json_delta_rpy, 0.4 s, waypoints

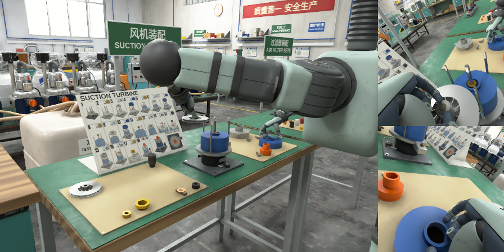R 467 -354 26, -27 33 -91, 76 65 0, 28, tips 13 12 90, 13 67 91, 5 37 62, -8 34 55. L 496 110 197, -26 -33 -91, -78 63 0, 9, tips 15 -24 91, 15 -52 92, 6 -38 52, -8 -36 46. Base. Camera -164 769 416, 70 -67 -26, -69 -73 1

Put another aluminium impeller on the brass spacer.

{"right": {"position": {"x": -0.7, "y": -0.4, "z": -0.2}, "thumb": {"thumb_x": 0.2, "thumb_y": -0.1, "thumb_z": 0.0}, "index": {"index_x": -0.4, "index_y": 0.0, "index_z": -0.1}, "middle": {"middle_x": 0.0, "middle_y": 0.0, "middle_z": 0.1}, "ring": {"ring_x": 0.0, "ring_y": 0.0, "ring_z": 0.1}}, "left": {"position": {"x": 1.2, "y": -105.5, "z": 6.7}, "rotation": {"roll": -0.3, "pitch": -0.1, "yaw": -4.5}, "grip": 0.00, "thumb": {"thumb_x": 0.8, "thumb_y": -12.9, "thumb_z": -6.0}, "index": {"index_x": 2.1, "index_y": 12.3, "index_z": -6.4}, "middle": {"middle_x": 0.0, "middle_y": 0.0, "middle_z": -0.1}, "ring": {"ring_x": 0.0, "ring_y": 0.0, "ring_z": -0.1}}, "base": {"forward": 0.0, "left": -0.1, "turn_left": 0.0}}
